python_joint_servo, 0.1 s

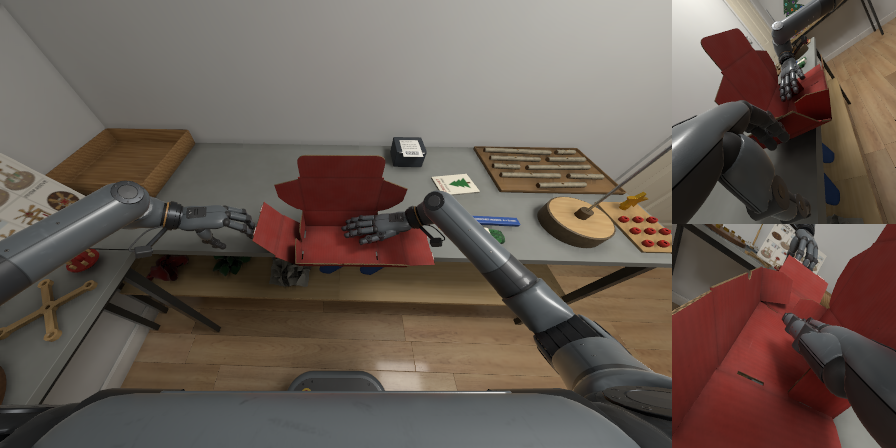R joints 19 40 -25 99 90 -69 -55, 510 -119 783, -6 28 -96, 15 95 27, 28, tips 59 103 74, 33 142 97, 6 153 102, -22 144 97. L joints 1 80 -11 114 124 -52 -65, 469 270 874, 10 -28 -95, -30 90 -30, 70, tips 17 -4 123, 27 -90 125, 6 -90 124, -16 -90 121. Torso joints 621. Base. Head 0 52. Camera 124 0 1369, 62 0 -78, 0 -100 0
right.servo_j([0.331, 0.706, -0.431, 1.725, 1.577, -1.201, -0.963])
right.gripper.move(0.028)
right.move_thumb(0.059, 0.103, 0.074)
right.move_index(0.033, 0.142, 0.097)
right.move_middle(0.006, 0.153, 0.102)
right.move_ring(-0.022, 0.144, 0.097)
left.servo_j([0.023, 1.397, -0.195, 1.986, 2.171, -0.907, -1.129])
left.gripper.move(0.070)
left.move_thumb(0.017, -0.004, 0.123)
left.move_index(0.027, -0.090, 0.125)
left.move_middle(0.006, -0.090, 0.124)
left.move_ring(-0.016, -0.090, 0.121)
torso.move(0.621)
base.move(0.000, 0.000, 0.000)
head.move(0.000, 0.899)

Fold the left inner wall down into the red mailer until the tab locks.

right.servo_j([0.344, 0.707, -0.448, 1.710, 1.562, -1.209, -0.947])
right.move_thumb(0.058, 0.103, 0.074)
right.move_middle(0.006, 0.153, 0.101)
left.servo_j([0.030, 1.394, -0.201, 1.982, 2.168, -0.909, -1.127])
left.move_thumb(0.017, -0.003, 0.123)
left.move_ring(-0.017, -0.090, 0.121)
base.move(0.000, 0.000, -0.001)
head.move(-0.001, 0.897)
